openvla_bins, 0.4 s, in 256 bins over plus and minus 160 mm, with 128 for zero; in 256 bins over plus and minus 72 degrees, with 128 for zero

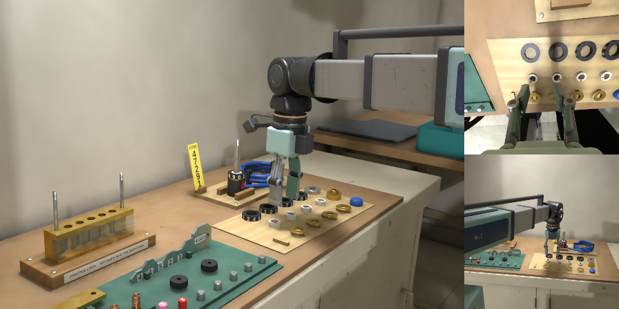R 100 77 1046, -4 96 27, 64 -18 74, 45. Base. Camera 412, 4 -96 -27

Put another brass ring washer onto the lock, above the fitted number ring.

142 150 106 128 129 128 119 128 128 128
